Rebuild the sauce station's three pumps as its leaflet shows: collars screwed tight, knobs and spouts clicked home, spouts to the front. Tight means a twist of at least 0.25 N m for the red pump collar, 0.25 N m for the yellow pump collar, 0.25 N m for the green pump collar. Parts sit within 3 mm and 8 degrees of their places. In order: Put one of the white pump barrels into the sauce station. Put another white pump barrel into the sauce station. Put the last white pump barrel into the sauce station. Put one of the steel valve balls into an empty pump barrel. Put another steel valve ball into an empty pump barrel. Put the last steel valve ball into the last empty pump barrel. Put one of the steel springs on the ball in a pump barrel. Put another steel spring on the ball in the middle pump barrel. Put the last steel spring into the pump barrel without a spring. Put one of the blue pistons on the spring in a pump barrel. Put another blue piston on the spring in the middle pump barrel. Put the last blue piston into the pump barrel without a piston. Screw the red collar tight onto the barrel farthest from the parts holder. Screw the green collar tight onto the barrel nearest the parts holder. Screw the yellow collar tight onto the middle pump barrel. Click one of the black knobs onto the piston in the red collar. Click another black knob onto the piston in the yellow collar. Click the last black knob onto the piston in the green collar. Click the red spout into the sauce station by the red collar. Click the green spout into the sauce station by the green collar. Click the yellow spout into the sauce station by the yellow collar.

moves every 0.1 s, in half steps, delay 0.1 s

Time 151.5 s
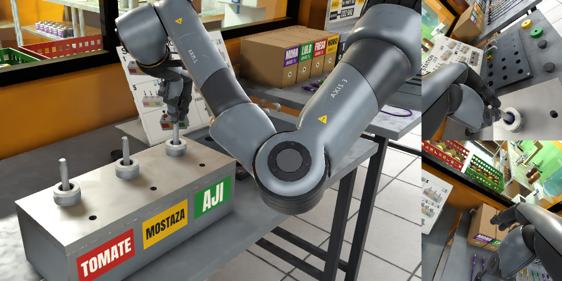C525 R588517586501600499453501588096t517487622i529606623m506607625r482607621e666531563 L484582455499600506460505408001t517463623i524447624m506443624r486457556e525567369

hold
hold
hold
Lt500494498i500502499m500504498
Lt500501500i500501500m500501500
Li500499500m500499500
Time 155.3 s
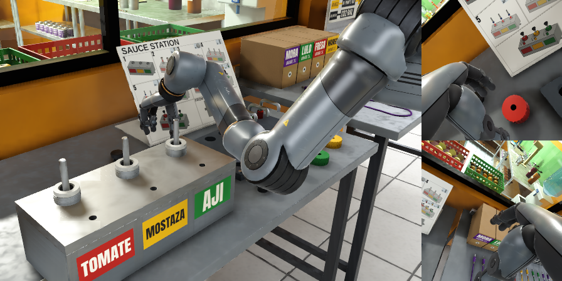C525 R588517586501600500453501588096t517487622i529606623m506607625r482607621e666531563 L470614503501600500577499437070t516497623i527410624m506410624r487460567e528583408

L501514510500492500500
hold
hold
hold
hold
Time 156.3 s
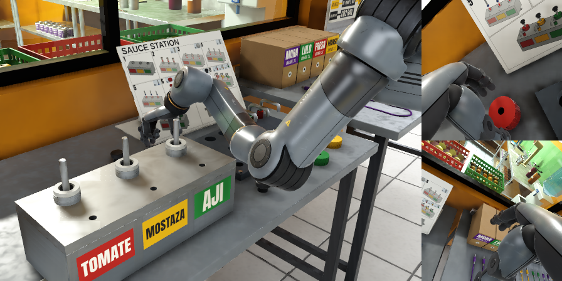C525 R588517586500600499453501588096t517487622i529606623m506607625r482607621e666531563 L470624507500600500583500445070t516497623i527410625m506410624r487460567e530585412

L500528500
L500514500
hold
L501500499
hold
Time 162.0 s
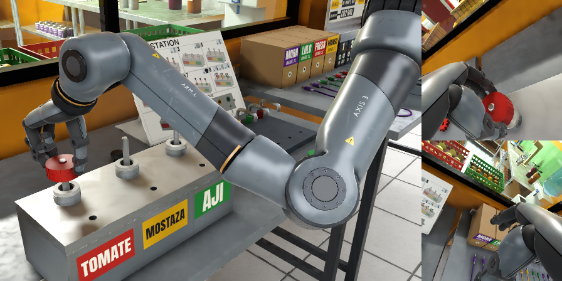C525 R588517586500600499453501588096t517487622i529606623m506607625r482607621e666531563 L437585409499600501588501452049t516486624i526421625m506421624r486458557e535573368

L501542499
L501538499
L500528500
L500514500
hold
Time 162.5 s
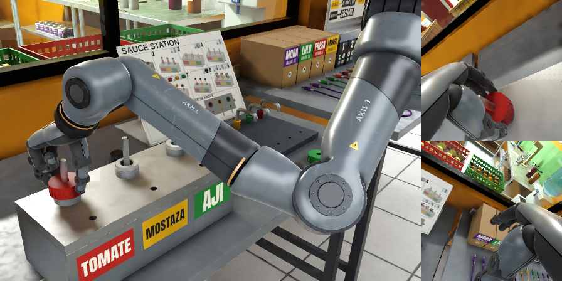C525 R588517586500600499453501588096t517487622i529606623m506607625r482607621e666531563 L437594409499600501588501452049t516486624i526421625m506421624r486458557e538576369

hold
hold
L500504500500520500500
L500504500500544500500t503483498r500499500
L501506499501570499500
L501506499501588499500
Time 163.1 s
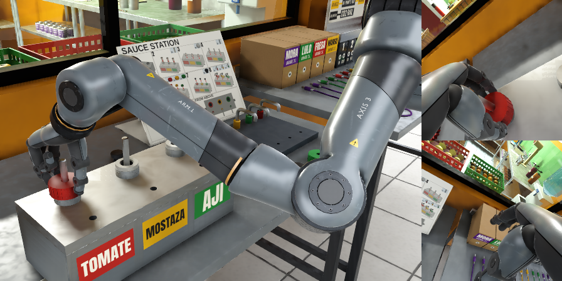C525 R588517586500600499453501588096t517487622i529606623m506607625r482607621e666531563 L437594409499600501579501439049t517486624i526421625m506421624r486458557e536574367

L503504500501596499500
L503504500501598499500e432456520
L503504500501600499500
L503504500500600500500
L504504501500600500500e425436544
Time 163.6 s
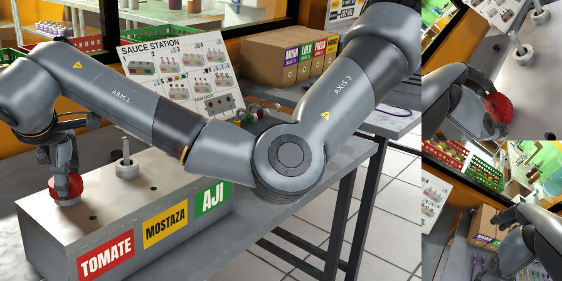C525 R588517586500600500453501588096t517487622i529606623m506607625r482607621e666531563 L437594409500600501505501400049t517486624i526421625m506421624r486457557e520562370

L504504501501596499500e431426544
L503504500500578497500e444430540
L503502497500556497500e462448533
L503502497501532499500
hold
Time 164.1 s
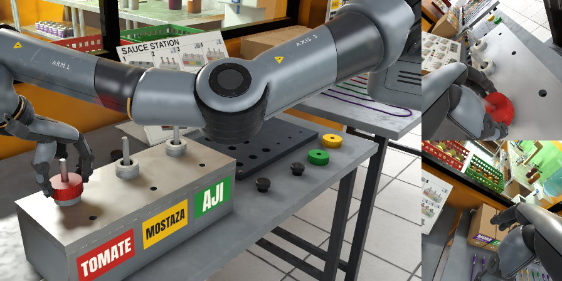C525 R588517586500600500453501588096t517487622i529606623m506607625r482607621e666531563 L437594409501600500438501422049t517487624i526422625m506422624r486457557e504545380

hold
hold
Lt501486498i500505499m500505499
L503504497499498499500t500495500i500502500m500502500e500492492
R499500499 Lt500501500i500499500m500499500e501488490
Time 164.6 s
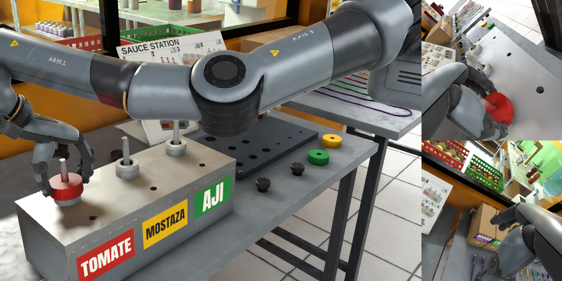C525 R588517586500600499453501588096t517487622i529606623m506607625r482607621e666531563 L437594409501600501431501428049t517487624i526422625m506422624r486457557e503544381

L503502497501494499500i500499500m500499500
L501502499501478499500t501502500i500498500m500498500
L499500499500456500500t501502500i500497500m500498500
R503498500 L499498501500428500500t500506500i501493500m500494500r500501502
L500498500500406500500i501492500m500492500r500501505
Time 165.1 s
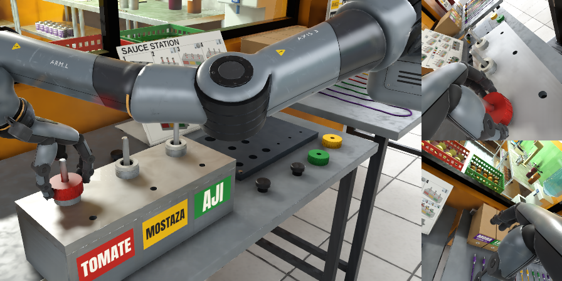C525 R587517586501600499453501588096t517487622i529606623m506607625r482607621e666530563 L438595408502600500445501417054t517490624i527420625m506419624r486457557e506543375

L501498499500394500500r500501505
L500496500501392501500t500501500m500497500r500501505
L501496501501394501500r500501505
L501498501500400503500r500501504
L500498503500406503500r500501503
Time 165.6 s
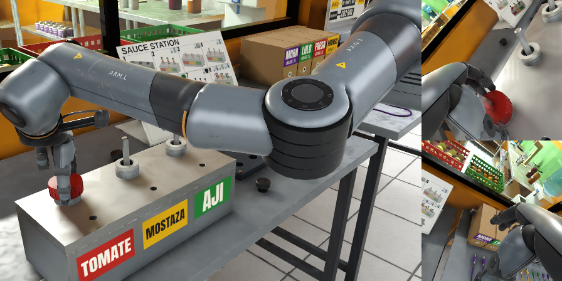C525 R588517586501600499453501588096t517487622i529606623m506607625r482607621e666530563 L438595408501600501535500406067t517495624i527412625m506412624r487459563e525543353

L501498504503414503500e532470470
L501498504503416503500
L500500503500412503500
L499498501500406503500
L499498501500400503500
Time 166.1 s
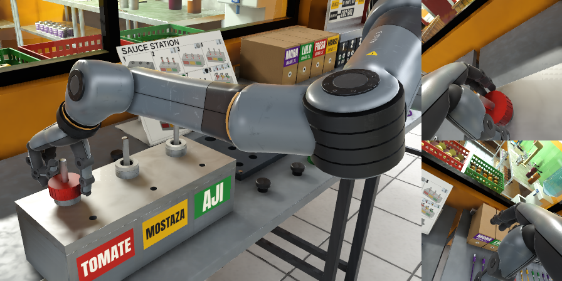C525 R588517586501600499453501588096t517487622i529606623m506607625r482607621e666530563 L438595408500600501593500463066t517495624i527412625m506412624r487460566e534539346

L499500501499394501500
L500498503499392501500
L499498501499392501500
L499498501499392501500
L500498503499392499500
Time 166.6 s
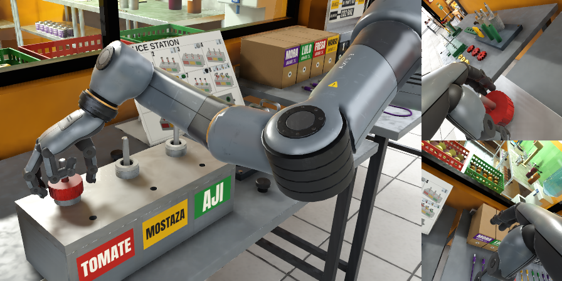C525 R588517586501600500453501588096t517487622i529606623m506607625r482607621e666530563 L438594408498600501583501556066t517495624i527412625m506412624r487460566e525553358

L500498506499408499500e444514579
L500498508499426499500e438440534
L500498503499434499500e434390510
L500496497499424499500e438384523
L500498494500408500500e442396544
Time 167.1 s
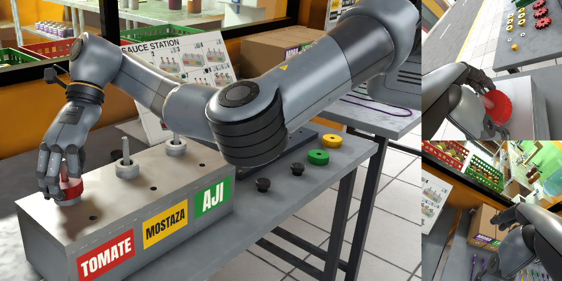C525 R588517586501600500453501588096t517487622i529606623m506607625r482607621e666530563 L437595410499600499517501599066t517495624i527412625m506412624r487460566e509547373

R497502500 L499494496500410500500e456420550
L499494499501428499500e472452543
R500500500 L500496500501454499500e480472531
L501498499501480499500
L500498500
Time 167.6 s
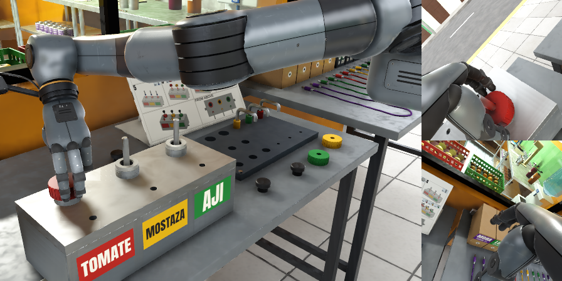C525 R587517586501600499453501588096t517487622i529606623m506607625r482607621e666531563 L437594409500600498452501588066t517495624i527412625m506412624r487460566e499529384

R503498500
L500500503
hold
hold
L501502501
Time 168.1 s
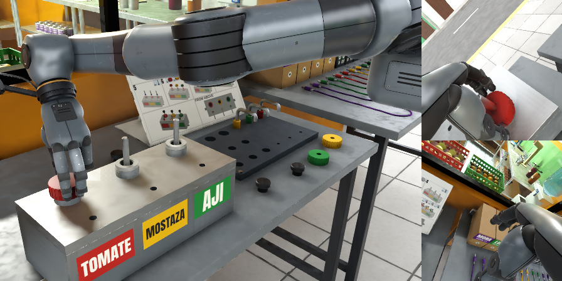C525 R588517586501600499453501588096t517487622i529606623m506607625r482607621e665531563 L437594409500600499448501585066t517495624i527412625m506412624r487460566e499529384

hold
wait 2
Lt500496500i500504500m500505500
hold
Lt500496500i500504500m500505500
Lt500496500i500504500m500505500
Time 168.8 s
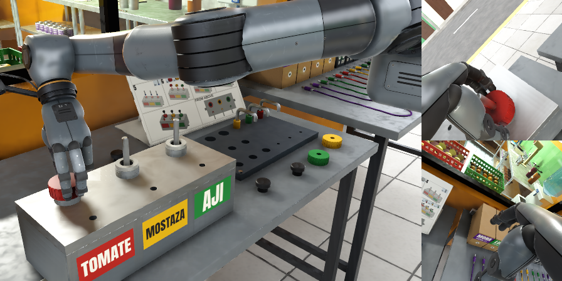C525 R588517586501600499453501588096t517487622i529606623m506607625r482607621e665531563 L438594409500600499448501585061t517492624i527415625m506415624r487460566e498529384

Lt500496500i500504500m500505500
Lt500496500i500505500m500505500
Lt500496500i500499500m500505500
Lt500496500i500499500m500499500
Lt500497500i500502500m500501500
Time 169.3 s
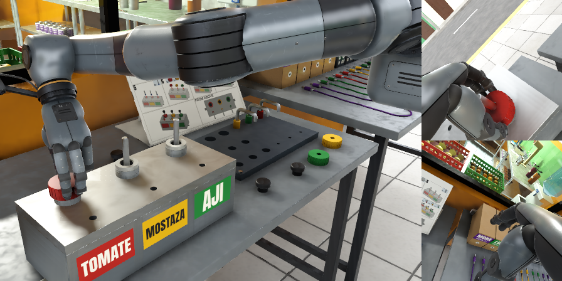C525 R588517586500600500453501588096t517487622i529606623m506607625r482607621e665531563 L438594409500600499448501585052t517487624i527417625m506421625r487460566e499529384

Lt500492499i500506500m500504499r500500498
Lt501486498i499509499m500509498r500500497
Lt501486498
L500500500500512500500t501484498i499509499m500510498r500500497
L500498500499534501500i499509499r500500497e506480483
R500500500 L500498500499560501500
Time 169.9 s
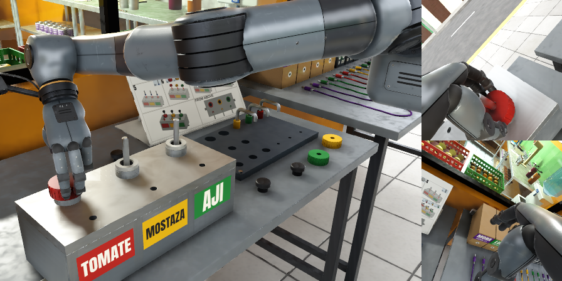C525 R588517586501600499453501588096t517487622i529606623m506607625r482607621e665531563 L438594409500600499454501589048t517485624i527419625m506422624r487460563e499529384

L500500500500586500500r500500497
L500498500500602500500e529458436
L501500499500608500500
L500498500500608500500r500499498
L500498500500608500500
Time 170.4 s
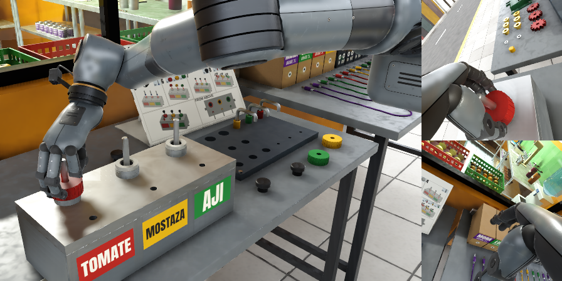C525 R588517586501600499453501588096t517487622i529606623m506607625r482607621e665531563 L438595408499600499538502592048t517485624i527419625m506422625r487460559e505519370

L500498500500606500500
L500498500501606501500r500499499
L499498501501608501500
L499498501500608500500
L500498500501594499500
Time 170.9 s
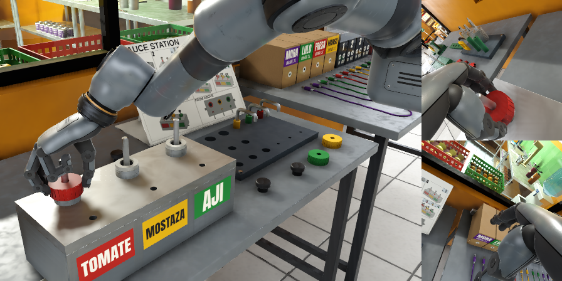C525 R588517586501600499453501588096t517487622i529606623m506607625r482607621e665531563 L438595408498600500599502517048t516485624i527419625m506422625r487458557e520505356

L501498501503572500500
L501498501503556500500
L501500501501550499500
L501498501501548499500
L501498501501544499500
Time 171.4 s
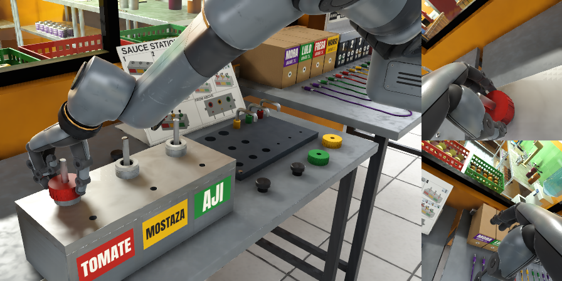C525 R587517586501600500453501588096t517487622i529606623m506607625r482607621e665531563 L438595408499600501590501455048t516485624i527419625m506422625r487458557e524500355

L501500499500538500500
L501500499500538500500
R500500500 L503500500500538497500
L503500500500540497500
L503500500500550497500
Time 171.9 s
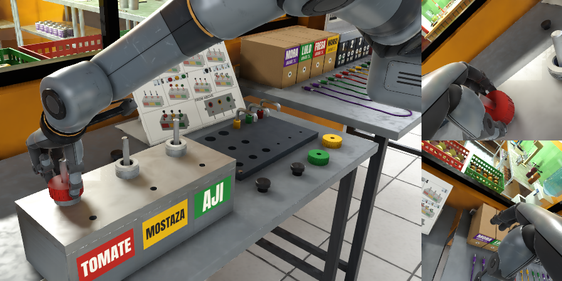C525 R587517586501600499453501588096t517487622i529606623m506607625r482607621e666531563 L437595408499600501567501426048t517485624i527419625m506422625r487458557e522501356

L503500500501562499500
L503498503501570499500
L501498501500582500500
L501500501500598500500t503485498r500499499
L501500501500606500500e435562565
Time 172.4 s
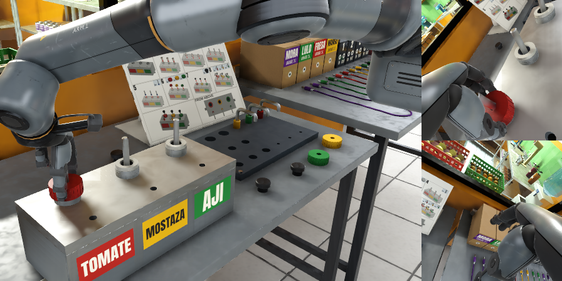C525 R587517586501600500453501588096t517487622i529606623m506607625r482607621e665530563 L437595408500600501508501400048t516485624i527419625m506422625r487458557e514509360

R504500501 L501500501499606499500
L503500503499592499500
L504500501499570499500
L504500499499542499500
hold
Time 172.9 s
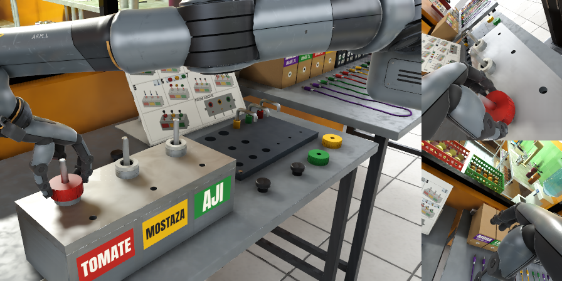C525 R587517586501600499453501588096t517487622i529606623m506607625r482607621e666531563 L437595409501600501433502426048t518486624i527420625m506423625r486457556e500523379

hold
Lt501485498i499507499m500507498
Lt501493500i500503500m500503500
L503500497500496500500t501500500i500499500m500499500
Lt500501500
Lt500501500i500498500m500498500
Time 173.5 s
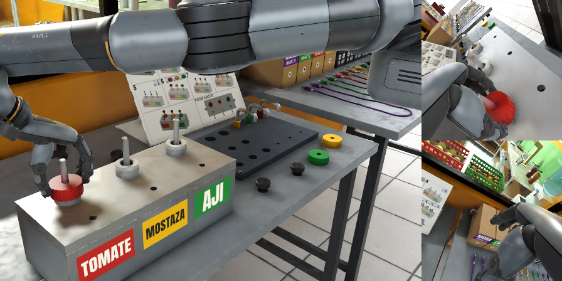C525 R588517586501600499453501588096t517487622i529606623m506607625r482607621e666530563 L437595409501600501431502427051t517488624i527419625m506422625r486457556e499524381

L501500499499494499500t500502500i500498500m500498500
L501498499499478499500t501503500i500496500m500496500
L501498499499458501500t500507500i501493500m500490500r500502504
L503498497499428501500t500505500i500495500m500492500r500503506
L503498497501404501500r500502507e552444419
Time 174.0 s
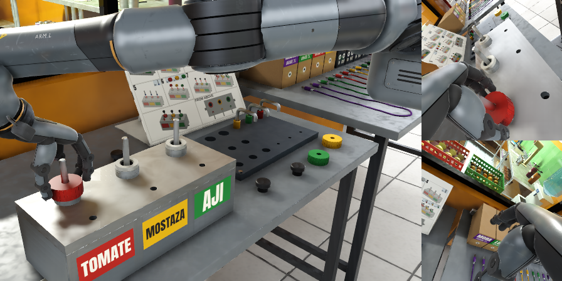C525 R587517586501600499453501588096t517487622i529606623m506607625r482607621e666530563 L437595409501600500450501413062t517493624i527414625m506414625r487458558e502522376

L504498499501394501500r500501506
L503498500501394501500r500500505
L501498501503406500500
L500500500501420501500
L501502499500430500500
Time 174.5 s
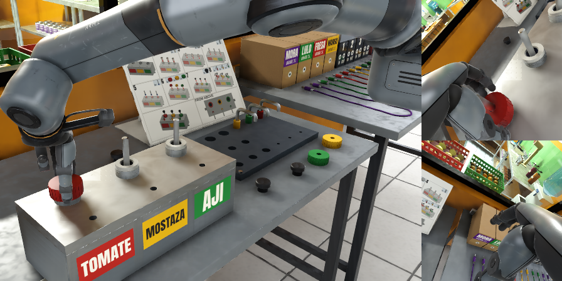C525 R588517586501600499453501588096t517487622i529606623m506607625r482607621e665530563 L437595408501600501531501405066t517495624i527412625m506412625r487460566e516507359

L501500499501442501500
L500500500501452501500
L501500501500458503500
L500498503500462503500
L501498504501462501500
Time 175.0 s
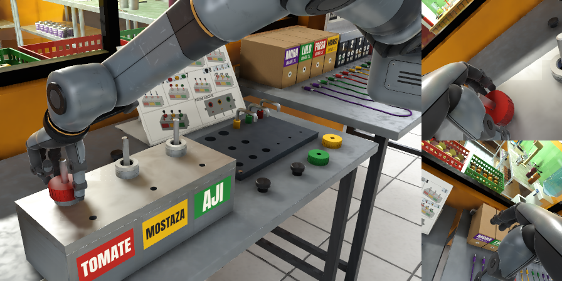C525 R588517586501600499453501588096t517487622i529606623m506607625r482607621e666531563 L438595408500600501577501436066t517495624i527412625m506412625r487460567e523500355

L501500501501458501500
L501502501501454501500
L500500500501450501500
L499498501501446501500
L499498501501438501500
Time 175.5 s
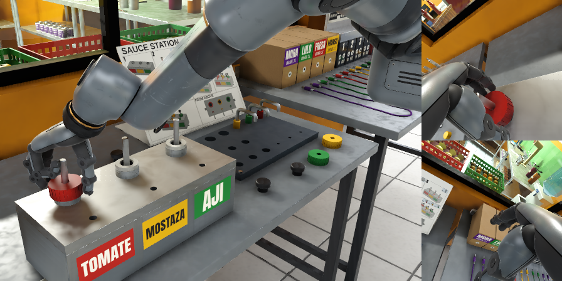C525 R588517586501600500453501588096t517487622i529606623m506607625r482607621e666531563 L438595408499600501596501473067t517495624i527412625m506412625r487460567e524500355

L500500503501418501500
L499500501500400500500
L499500501500392500500e451550530
L500500500500392500500
L500500503500392500500
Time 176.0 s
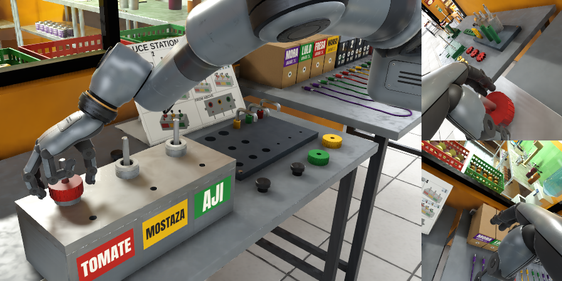C525 R588517586500600500453501588096t517487622i529606623m506607625r482607621e666531563 L437595408498600501584502555067t517495624i527412625m506412625r487460567e517508358

L501502501500392497500
L501502501500392497500
L501502501500392497500
L503502503500392497500
L501500504500400497500
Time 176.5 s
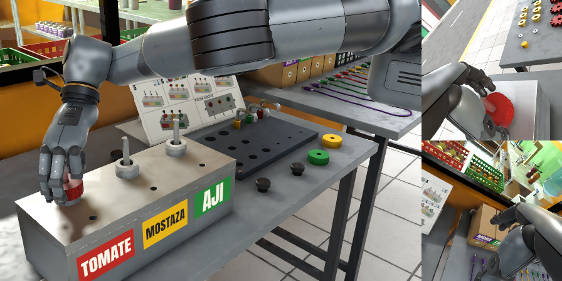C525 R588517586500600500453501588096t517487622i529606623m506607625r482607621e666531563 L437595408498600499498501600067t517495624i527412625m506412625r487460567e504523373

L501502501500420497500e479520552
L501500501500446497500
hold
L501500501500494500500
hold
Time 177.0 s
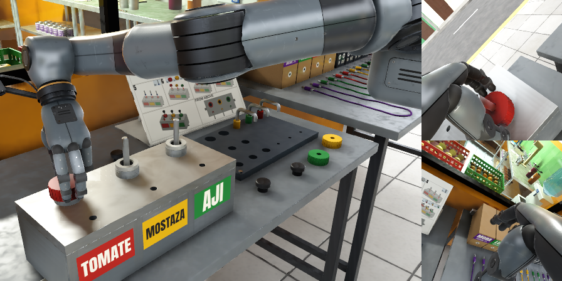C525 R588517586500600499453501588096t517487622i529606623m506607625r482607621e666530563 L437595409500600498448502586067t517495624i527412625m506412625r487460567e498528385

L500500500
hold
hold
L500500497
L499500496
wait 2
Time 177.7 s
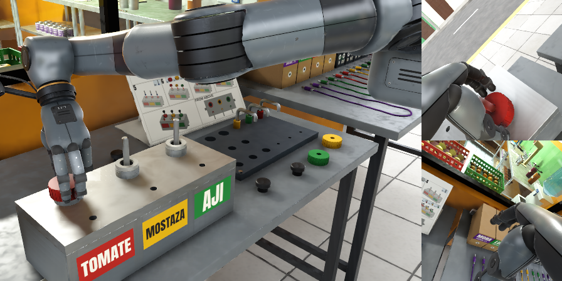C525 R588517586500600499453501588096t517487622i529606623m506607625r482607621e666530563 L437595408500600498448502585067t517495624i527412625m506412625r487460567e498528385

hold
Lt500496500i500504500m500504500
Li500505500m500505500
Lt500496500m500505500
Lt500496500i500505500m500505500
Lt500496500i500505500m500505500
Lt500496500i500505500m500505500
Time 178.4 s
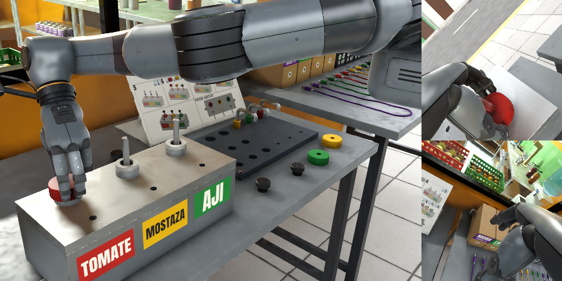C525 R588517586501600499453501588096t517487622i529606623m506607625r482607621e666530563 L437595408500600498448501585057t517491624i527417625m506417625r487460567e498528385

Lt500501500i500505500m500506500
Li500500499m500506500
Lt500498500i500501500m500501500
Lt500490500i500503500m500502499r500500498
Lt501483499i499507500m500505498r500500497
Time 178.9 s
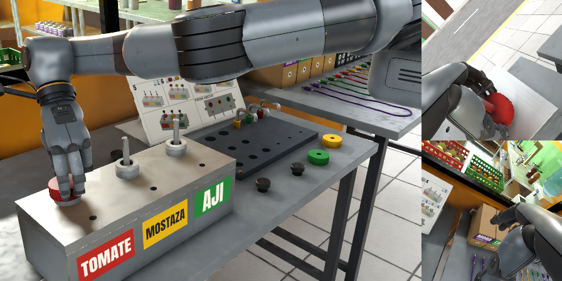C525 R588517586500600500453501588096t517487622i529606623m506607625r482607621e666530563 L437595408500600498448502585052t517491624i526421624m506423625r487460567e499528384

Lt501483498i499508499m500507498
L500500500500508500500t501483498i499509499m500509498r500500497
L501500499500530500500i499510499r500500497e501484484
L500498500500556500500
L500498500500582500500r500500497
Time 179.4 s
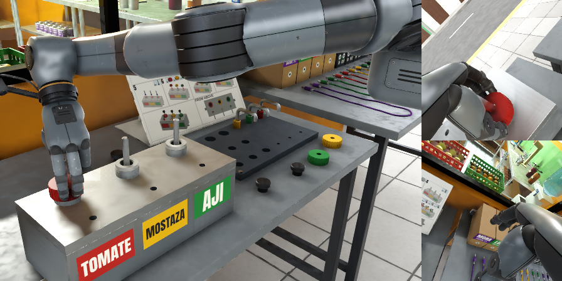C525 R588517586501600500453501588096t517487622i529606623m506607625r482607621e666531563 L437595408500600498457502590049t517487624i526422625m506422625r487460562e499527383

L500500500500598500500
L501498501500606500500
L501498501500608500500r500499498
L501498501500608500500
L501498501500606500500
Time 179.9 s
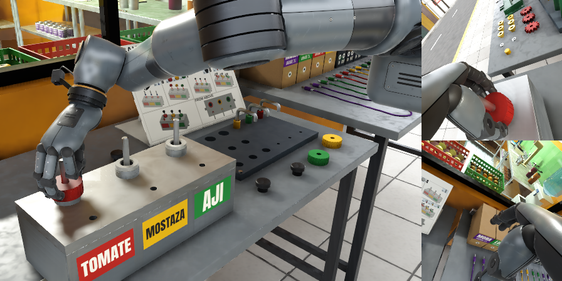C525 R588517586501600499453501588096t517487622i529606623m506607625r482607621e665531563 L437595408499600499544502590049t517487624i526422625m506422625r487459559e507518367

L501498501501606501500r500499498
L501498501501608501500
L501498501500608500500
L503498500501600499500
L503498500503578500500
